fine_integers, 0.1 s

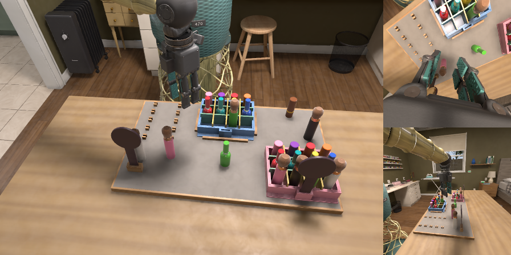R 737 -118 222, 0 1 -100, 87 49 1, 40. Camera 1295 -151 679, -69 6 -72, 13 99 -5
73728,-11790,22153,15857,27114,110,3987

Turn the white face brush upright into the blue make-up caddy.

74840,-17277,21922,11662,29126,-60,3988
